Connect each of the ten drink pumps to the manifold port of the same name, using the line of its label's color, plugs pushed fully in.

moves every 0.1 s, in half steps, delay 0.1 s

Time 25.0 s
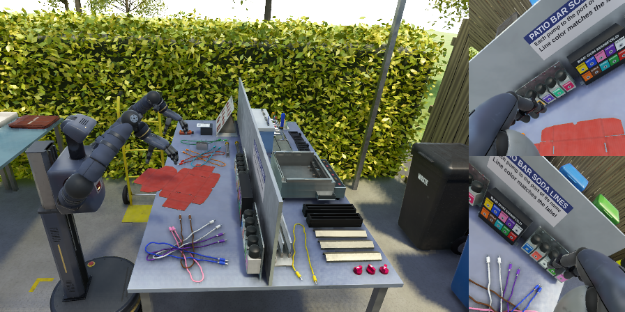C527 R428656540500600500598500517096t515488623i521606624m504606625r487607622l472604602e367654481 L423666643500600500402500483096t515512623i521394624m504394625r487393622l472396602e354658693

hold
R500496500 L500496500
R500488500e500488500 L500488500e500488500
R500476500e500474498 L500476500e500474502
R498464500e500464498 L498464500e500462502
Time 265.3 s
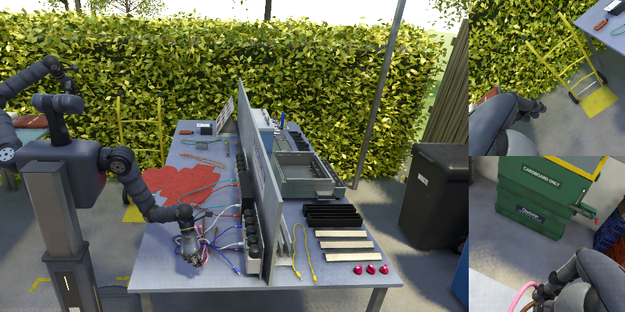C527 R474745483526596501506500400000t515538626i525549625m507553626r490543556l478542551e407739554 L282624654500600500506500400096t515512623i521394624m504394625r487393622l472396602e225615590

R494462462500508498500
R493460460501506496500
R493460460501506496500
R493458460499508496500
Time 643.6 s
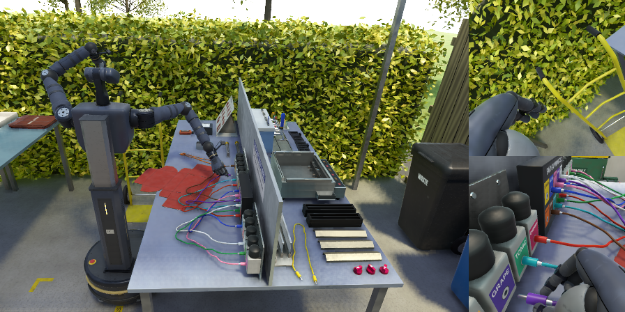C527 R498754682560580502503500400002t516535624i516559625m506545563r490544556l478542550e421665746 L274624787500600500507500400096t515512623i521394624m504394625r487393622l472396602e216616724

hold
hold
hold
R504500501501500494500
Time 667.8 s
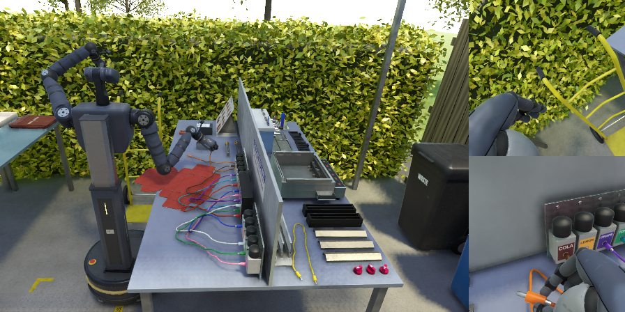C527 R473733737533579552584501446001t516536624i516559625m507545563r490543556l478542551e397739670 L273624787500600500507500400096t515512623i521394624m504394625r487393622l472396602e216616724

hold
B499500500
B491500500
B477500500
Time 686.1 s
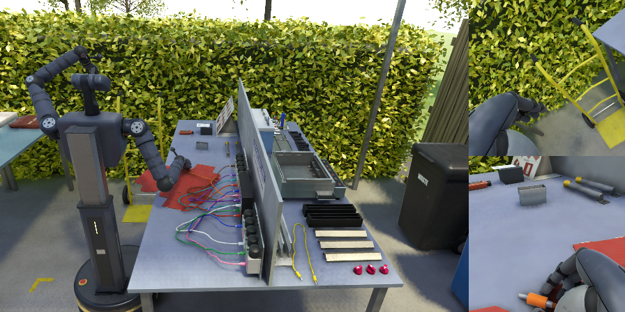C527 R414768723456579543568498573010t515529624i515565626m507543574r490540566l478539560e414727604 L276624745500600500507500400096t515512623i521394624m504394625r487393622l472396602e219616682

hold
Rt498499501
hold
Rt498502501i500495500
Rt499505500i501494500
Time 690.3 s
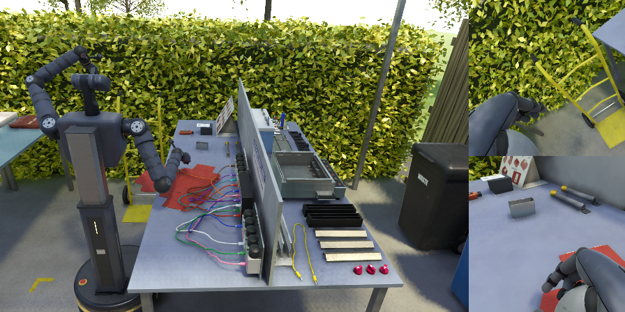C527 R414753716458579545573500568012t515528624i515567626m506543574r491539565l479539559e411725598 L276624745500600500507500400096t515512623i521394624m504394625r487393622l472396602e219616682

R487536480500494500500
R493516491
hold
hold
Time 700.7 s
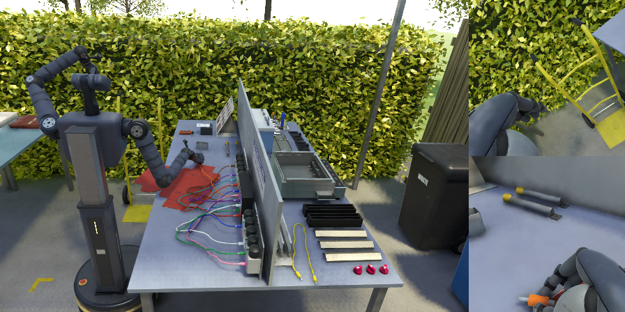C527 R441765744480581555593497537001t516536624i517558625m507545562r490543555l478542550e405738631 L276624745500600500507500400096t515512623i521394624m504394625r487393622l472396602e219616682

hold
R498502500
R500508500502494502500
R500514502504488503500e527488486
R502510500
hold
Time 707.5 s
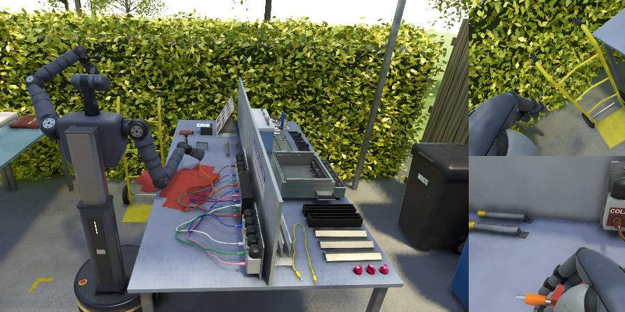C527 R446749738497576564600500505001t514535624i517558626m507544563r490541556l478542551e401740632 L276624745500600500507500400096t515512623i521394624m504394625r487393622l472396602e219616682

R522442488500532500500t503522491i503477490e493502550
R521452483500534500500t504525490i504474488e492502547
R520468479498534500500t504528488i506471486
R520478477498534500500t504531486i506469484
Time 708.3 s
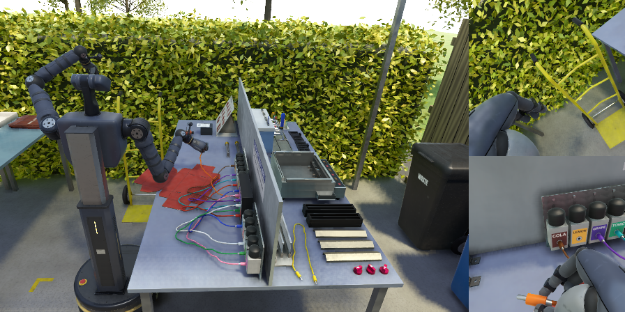C527 R456732730526577559591501459001t514535624i516558626m507545562r490543556l478542551e396740649 L276624745500600500507500400096t515512623i521394624m504394625r487393622l472396602e219616682

R530476467500524500500e516492513
R523482476498516500500e517494507
R510492488
hold
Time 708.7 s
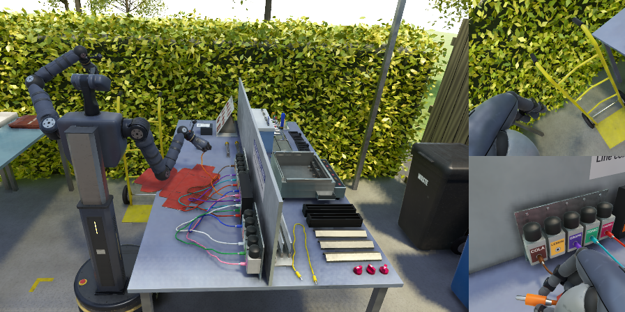C527 R463727722538576552581501441001t514535624i517558626m507545562r490543556l478542551e398739653 L276624745500600500507500400096t515512623i521394624m504394625r487393622l472396602e219616682

hold
hold
R508498479498510502500
R516498454495520503500
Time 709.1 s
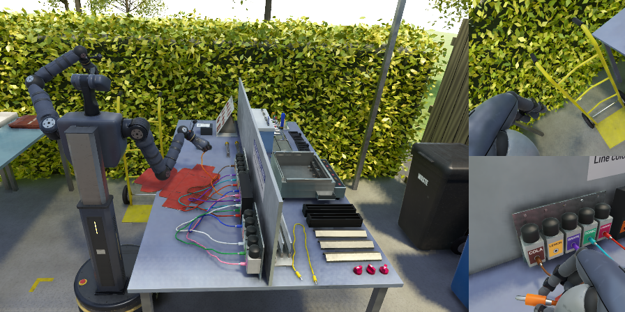C527 R464727722539577551580500440001t514535624i518558626m507545562r490543556l478542551e398739653 L276624745500600500507500400096t515512623i521394624m504394625r487393622l472396602e219616682

R519498440498526502500
R520498434498530500500e475504506
R520496430498530500500e474504508
R518498430500530500500t503518494i502481493e492504499
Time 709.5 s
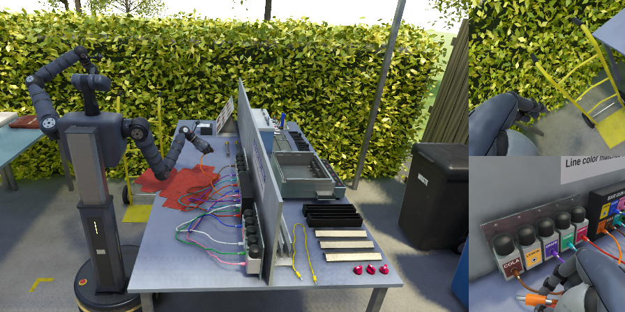C527 R468726709546578541567500426001t514535624i518558626m507545562r490543556l478542551e396739654 L276624745500600500507500400096t515512623i521394624m504394625r487393622l472396602e219616682

R520498430500528500500t502517494i501483493e504502489
R523498429500524500500e507500485
R523498429500522500500t503517494e505500483
R521498428500522500500e507502483
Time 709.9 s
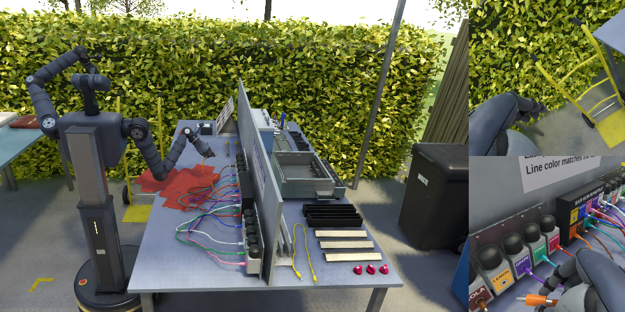C527 R473726693554578531550500414001t513535624i516558626m507545562r490543556l478542551e396740651 L276624745500600500507500400096t515512623i521394624m504394625r487393622l472396602e219616682

R514498429498522500500e505502481
R510500431498520500500e501502480
R508500432500520500500e498502479
R506500430500520500500e500502478
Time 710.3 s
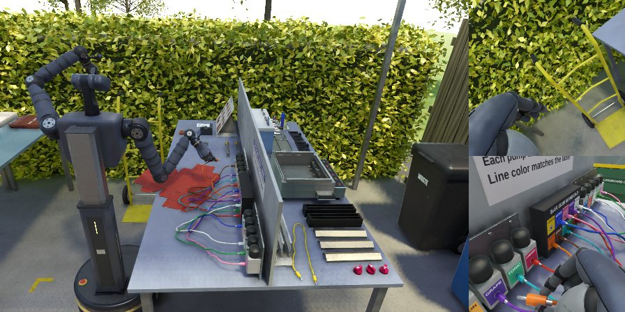C527 R477725677558578522536500407001t514535624i516558626m507545562r490543556l478542551e396740647 L276624745500600500507500400096t515512623i521394624m504394625r487393622l472396602e219616682

R506500430500518500500e500502478
R506500432500518500500e499502480
R506498432498520500500e496502489
R506500430498520500500e486502508
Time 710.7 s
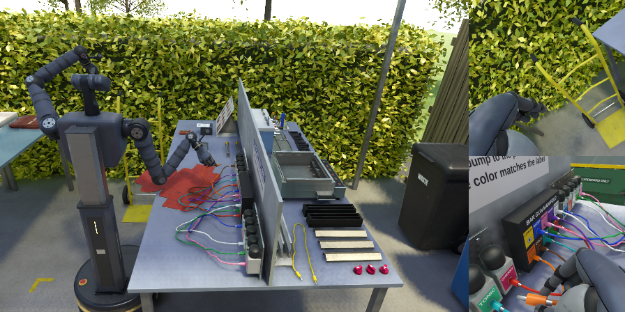C527 R479725661561578514522500402001t514535624i516558626m507545562r490543556l478542551e396741642 L276624745500600500507500400096t515512623i521394624m504394625r487393622l472396602e219616682

R508500430500518500500e483502515
R506500430500516500500t503518494i504481493e486502520
R506500430500514500500t502516494i503482493e493502507
R506500430500512500500e500500486
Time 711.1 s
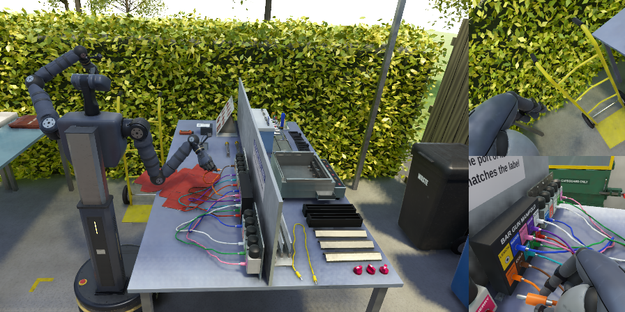C527 R480725645562579505508500400001t514535624i516558626m507545562r490543556l478542551e393742644 L276624745500600500507500400096t515512623i521394624m504394625r487393622l472396602e219616682

R506498428498510500500t502516495e504500474
R506500430498508500500e505500472
R505500434e503500470
R506498444500502500500e501500474
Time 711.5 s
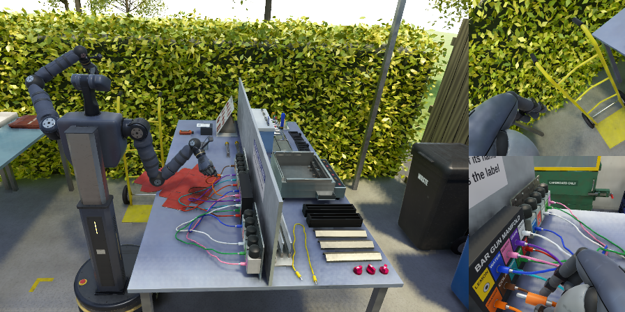C527 R482725631562579501501500400001t514535624i516558626m507545562r490543556l478542551e393742640 L276624745500600500507500400096t515512623i521394624m504394625r487393622l472396602e219616682

R504500468
R500500490
hold
hold
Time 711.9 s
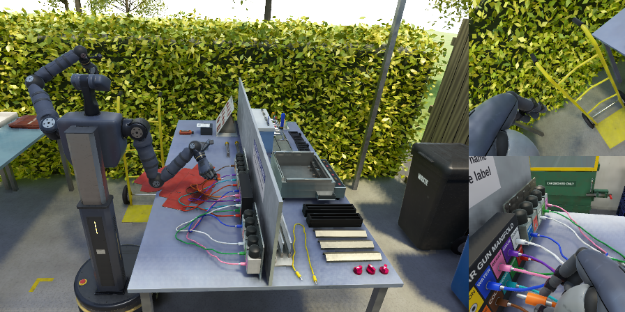C527 R483725621562579500500500400001t514535624i516558626m507545562r490543556l478542551e393742636 L276624745500600500507500400096t515512623i521394624m504394625r487393622l472396602e219616682

hold
B494500500
B483500500
B472500500
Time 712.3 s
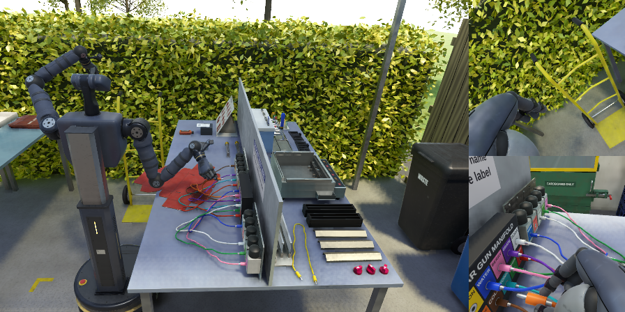C527 R483725621562579500500500400001t514535624i516558626m507545562r490543556l478542551e393742635 L276624745500600500507500400096t515512623i521394624m504394625r487393622l472396602e219616681

B462500500
B452500500
B445500500
B440500500
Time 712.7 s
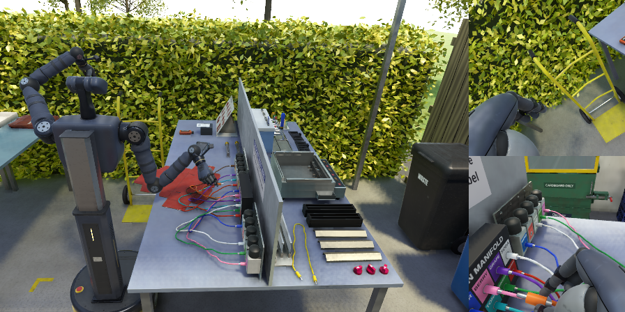C527 R484725605562579500500500400001t514535624i516558626m507545562r490543556l478542551e394742619 L277624729500600500507500400096t515512623i521394624m504394625r487393622l472396602e220616665

Rt500517494 B437500500
B437500500
B438500500
B442500500
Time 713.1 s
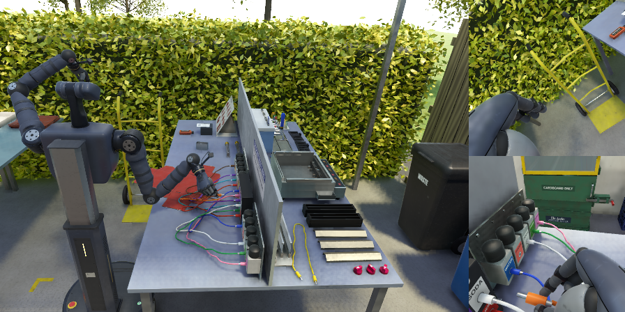C527 R486725577562579500500500400001t514535624i516558626m507545562r490543556l478542551e396742592 L279624701500600500507500400096t515512623i521394624m504394625r487393622l472396602e222616637

B447500501
B455500501
B464500500
B475500500
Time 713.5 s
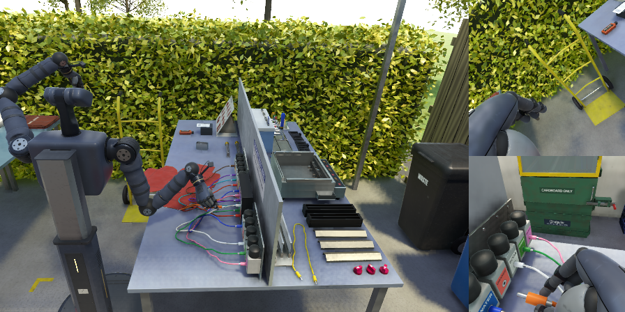C527 R487725555562579500500500400001t514535624i516558626m507545562r490543556l478542551e398742568 L280624678500600500507500400096t515512623i521394624m504394625r487393622l472396602e223616613

B486500500
hold
Rt501520492i504479491
Rt502524490i505476489
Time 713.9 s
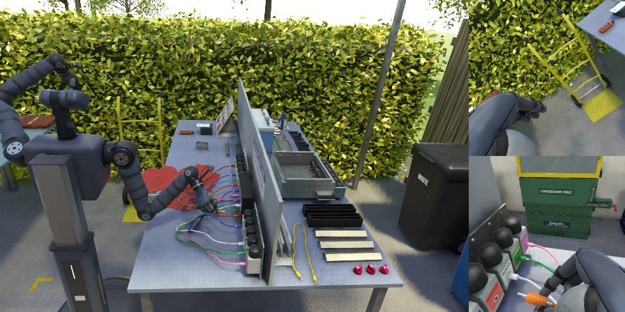C527 R488725546562579500500500400001t514535624i516558626m507545562r490543556l478542551e398742561 L281624669500600500507500400096t515512623i521394624m504394625r487393622l472396602e224616606

Rt502527489i505473487
Rt503530487i506470485
Rt503533484i507467482
Rt504534483i507466481
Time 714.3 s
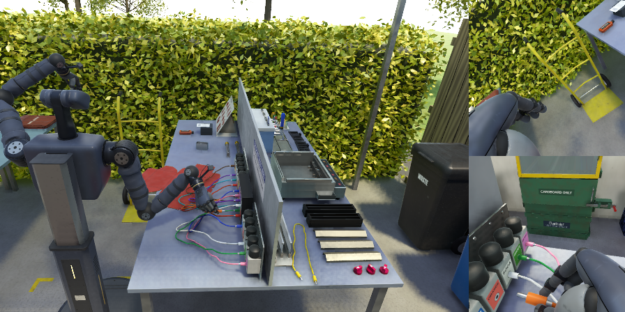C527 R488725546562579500500500400001t514535624i516558626m507545562r490543556l478542551e398742561 L281624670500600500507500400096t515512623i521394624m504394625r487393622l472396602e224616606

hold
hold
hold
hold
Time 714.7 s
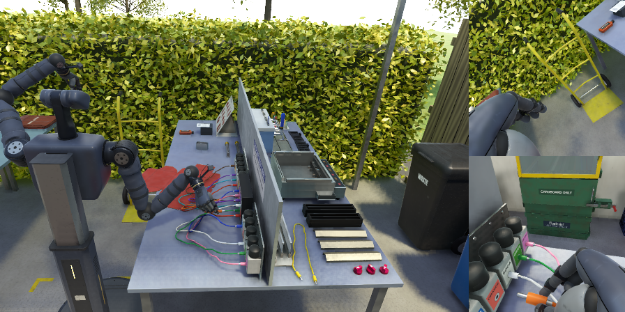C527 R488725546562579500500500400000t513536624i516558626m507545562r490543556l478542551e398742561 L281624670500600500507500400096t515512623i521394624m504394625r487393622l472396602e224616606

R508522489500496498500
R515546482501492496500
R518558477501492496500
R521562473e474504477
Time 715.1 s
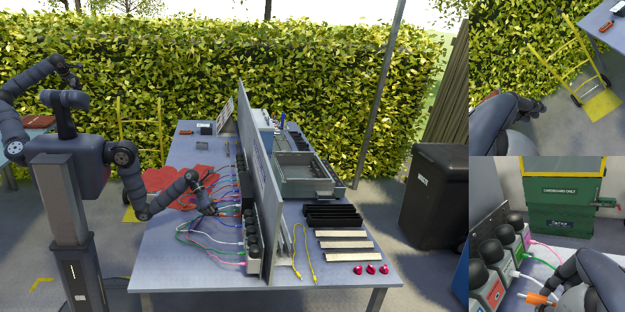C527 R489729545563578501502500400000t514536624i516558626m507545562r490543556l478542551e395742560 L281624670500600500507500400096t515512623i521394624m504394625r487393622l472396602e224616606

R525564474500502502500e491500482
R532564477499504506500e506498491
R542560483e519496493
R550554491499498504500
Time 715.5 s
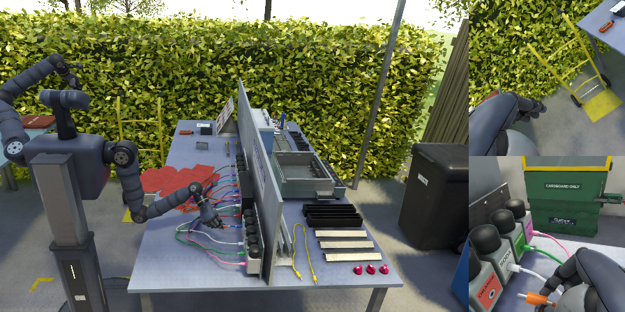C527 R495745539562578502503500400000t514536624i516558626m507545562r490543556l478542551e392743556 L281624670500600500507500400096t515512623i521394624m504394625r487393622l472396602e224616606

R551536497
R545518500500500502500
R526506501
hold
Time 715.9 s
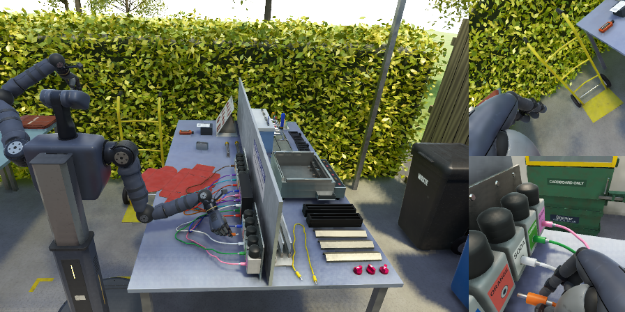C527 R505753538560580502504500400000t514536624i516558626m507545562r490543556l478542551e400741556 L281624670500600500507500400096t515512623i521394624m504394625r487393622l472396602e224616606

hold
Rt503533484i507465481
hold
hold
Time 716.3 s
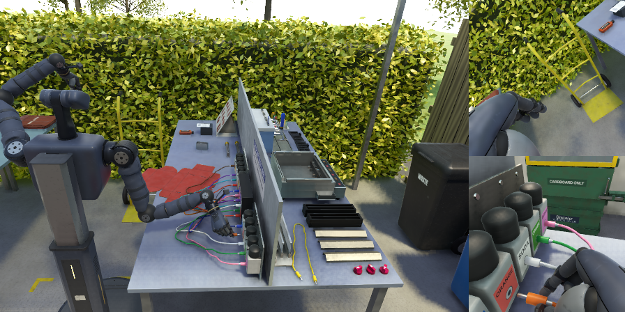C527 R507753538560580502503500400000t513536624i516558626m507545562r490543556l478542551e401741556 L281624670500600500507500400096t515512623i521394624m504394625r487393622l472396602e224616606

R510502500500502502500
R518500501499502506500
R514500500499502504500
hold
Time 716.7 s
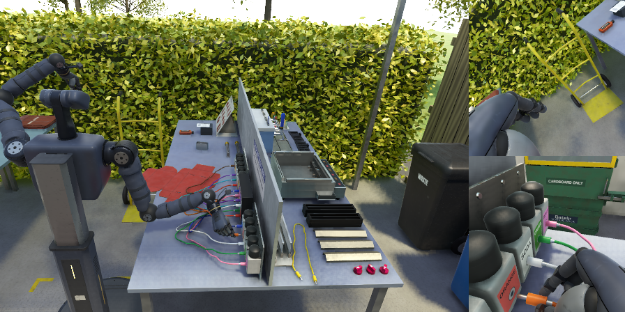C527 R509754538558581501502500400000t513536624i516558626m507545562r490543556l478542551e404740557 L281624670500600500507500400096t515512623i521394624m504394625r487393622l472396602e224616606

R500500500
hold
hold
hold
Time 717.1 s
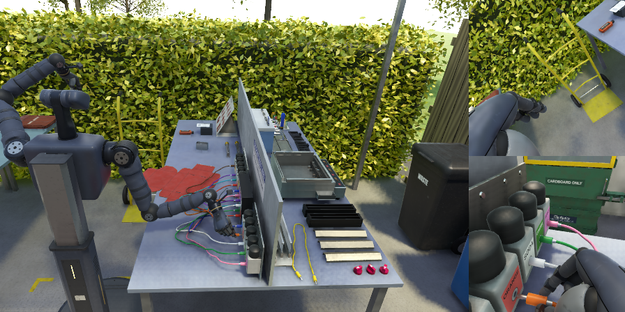C527 R510754538558581501501500400000t513536624i516558626m507545562r490543556l478542551e404740557 L281624670500600500507500400096t515512623i521394624m504394625r487393622l472396602e224616606

R502500498
R504500499502502500500
R508498499
R510498500
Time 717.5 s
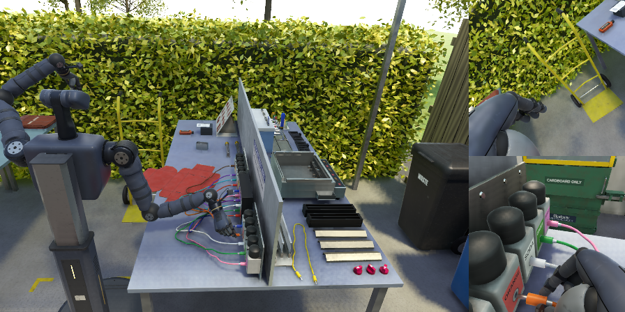C527 R510754538558581501500501400000t513536624i516558626m507545562r490543556l478542551e405740558 L281624670500600500507500400096t515512623i521394624m504394625r487393622l472396602e224616606

R510500500
R510500502
hold
hold
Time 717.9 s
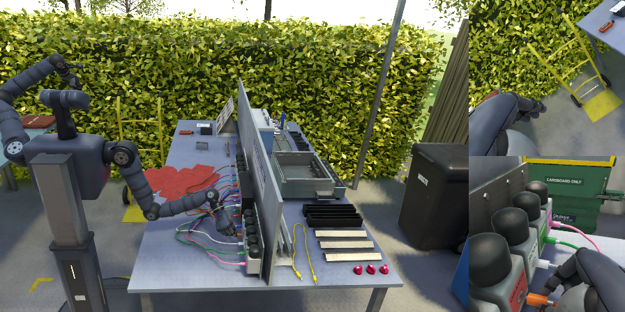C527 R512753538558581501500501400000t512536624i516558626m507545562r490543556l478542551e407739558 L280624670500600500507500400096t515512623i521394624m504394625r487393622l472396602e224616606

hold
R506500503
R508500503
R513500504
R517500505
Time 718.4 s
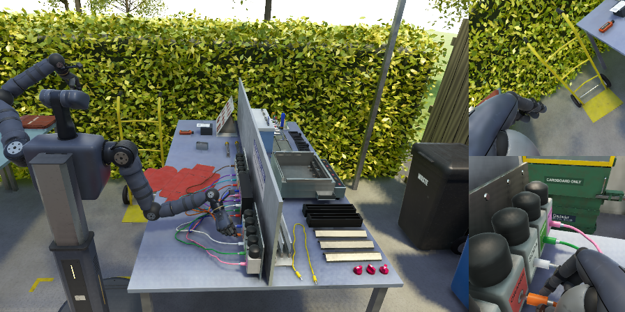C527 R512753538558581500500501400000t512536624i516558626m507545562r490543556l478542551e407739558 L280624670500600500507500400096t515512623i521394624m504394625r487393622l472396602e224616606

hold
hold
hold
R500504502t504525489i505472487
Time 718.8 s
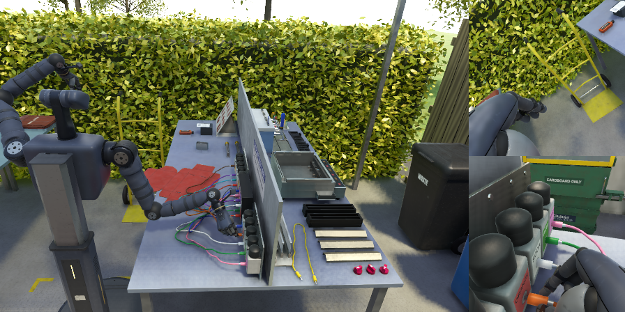C527 R513753539558581500500501400000t512536624i516558626m507545562r490543556l478542551e408739559 L280624670500600500507500400096t515512623i521394624m504394625r487393622l472396602e224616606

R494508499500496500500t501509497i501490497
R494508499t499499500i499501500
Rt498498500i499502500
Rt498498500i500503500
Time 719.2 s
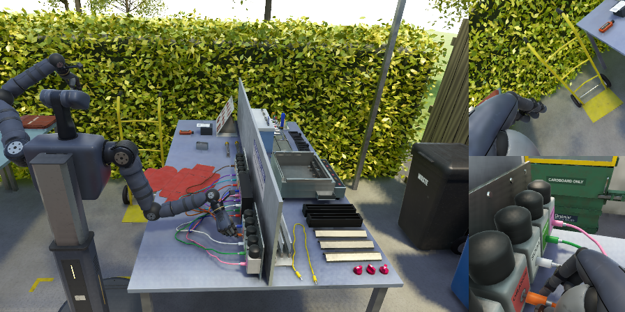C527 R513754539558581501501501400002t514535624i516559626m507545562r490543556l478542551e407739558 L281624670500600500507500400096t515512623i521394624m504394625r487393622l472396602e224616606

hold
Rt499499499
hold
Rt503505500i501493499m500499512r500497510l501497509
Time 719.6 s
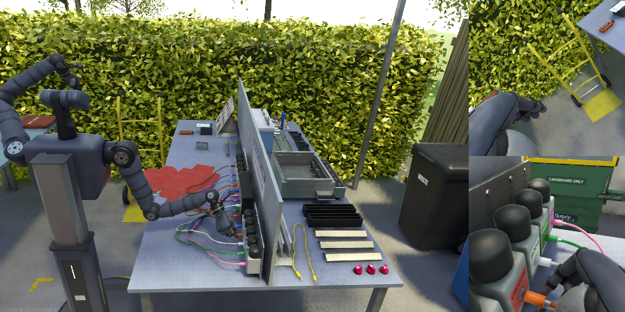C527 R512754539558581501501501400006t512532624i516562626m507545562r490543556l478542551e407739558 L281624670500600500507500400096t515512623i521394624m504394625r487393622l472396602e224616606

Rt503504501
Rt503498501i501493500
Rt502506498i501492497
R500500500t503520492i503480491m500500498r500500498l500501498
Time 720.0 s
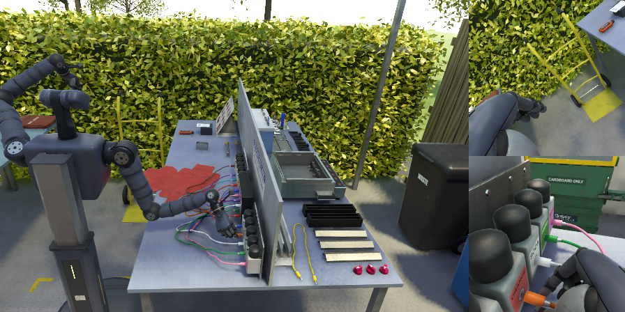C527 R512754539558581501501501400004t514532625i516559626m507544574r490540565l479539559e407739558 L281624670500600500507500400096t515512623i521394624m504394625r487393622l472396602e224616606

Rt504533485i505471484m500500497r500500497l501500497
Rt504535483i506469483m500500497
Rm500500497r500500497l501501497
R500498500500502500500t504533484i506468482m500500497r500500497l501500497
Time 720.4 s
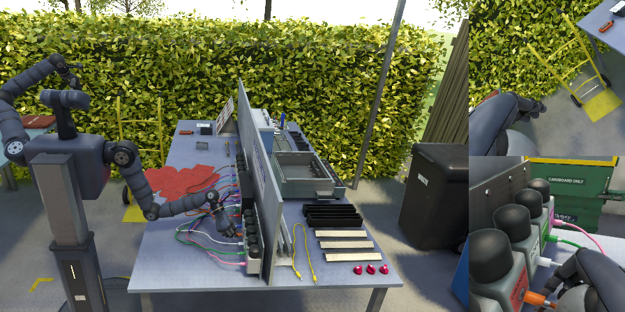C527 R512755539558582501501501400001t514534624i516556625m507544571r490540563l479539557e407739558 L281624670500600500507500400096t515512623i521394624m504394625r487393622l472396602e224616606

R504498503500510500500m500500497
R507498505500516500500m500500497r500501497l500500498e520492514
R513496508498518500500e527490517
R520498512498518500500m500500497r500501497l500501498e533488522
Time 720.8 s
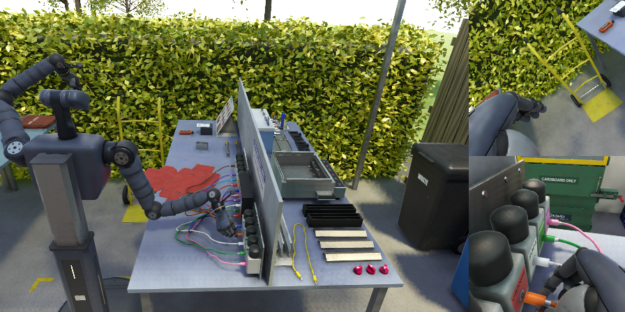C527 R512754539558582497494501400001t513535623i516557625m507544568r490540560l479539554e409739560 L281624670500600500507500400096t515512623i521394624m504394625r487393622l472396602e224616606

R526498513500516498500
R532498516500512498500t508531486m500500497r500501498
R534500516500506498500l500501499
R534500516
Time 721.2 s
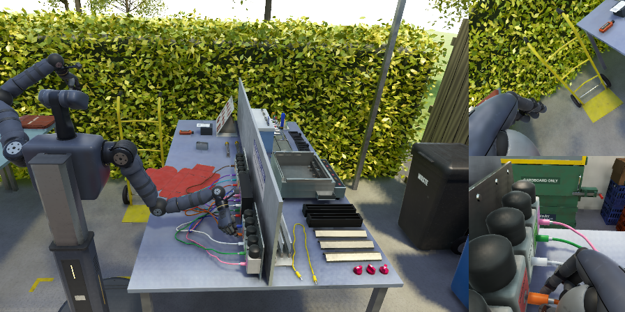C527 R514754540556582490482500402000t509538622i516559626m507544565r490541557l479540552e415736565 L280624669500600500507500400096t515512623i521394624m504394625r487393622l472396602e224616606

Rt510526488m500501498r499501499l500501499
hold
R520500512
hold
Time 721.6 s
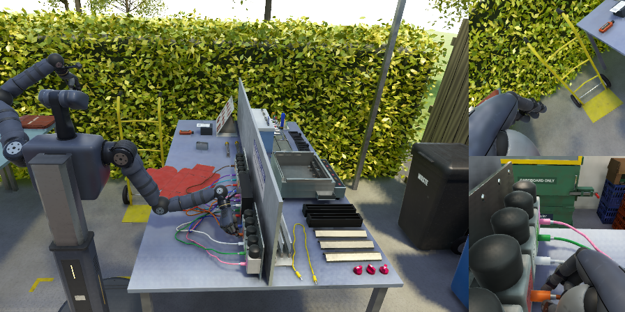C527 R516754541556582488479500402000t508543621i515564627m507545563r490542556l478541551e417735566 L280624669500600500507500400096t515512623i521394624m504394625r487393622l472396602e224616606

R519502509
R506502501500492498500t510521490
R493502493500488498500t510520490i508461481
R493502493500490498500t508521489i507463482
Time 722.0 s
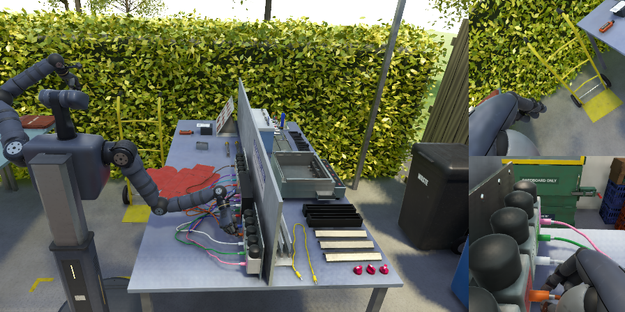C527 R515754541556582489480500402000t510543621i515564627m507545562r489543556l478541551e415736565 L280624669500600500507500400096t515512623i521394624m504394625r487393622l472396602e224616606

R498500498t506523489i506465483
R506500503500500500500t506525488i506467484
R511502506500502500500
R511502506500502500500i506467485
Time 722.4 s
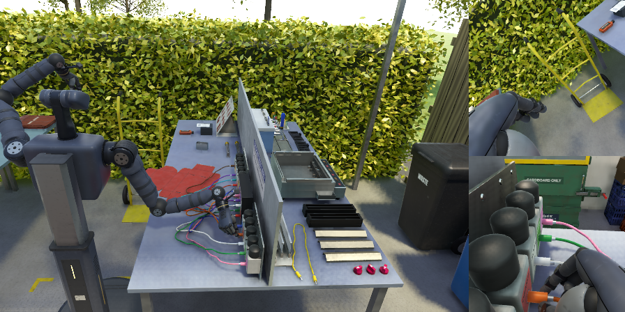C527 R515754540557582491483500401000t511540622i516561626m507545562r489543556l478541551e413737564 L280624669500600500507500400096t515512623i521394624m504394625r487393622l472396602e224616606

hold
hold
hold
R506502501500492498500t506518492i505474489
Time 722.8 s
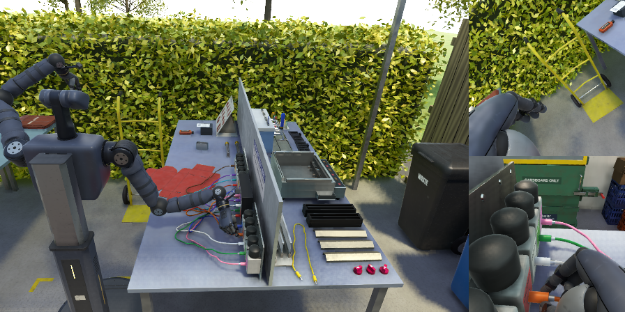C527 R515754540557582490482500402000t510541622i515562627m507545562r489543556l478541551e415736564 L280624670500600500507500400096t515512623i521394624m504394625r487393622l472396602e224616606

R504502499500486498500t502506498i502491498
R503500494500480500500t500499500i500501500
R501500492500476500500t500498500i500502500
R501500492500478500500t500498500i500503500
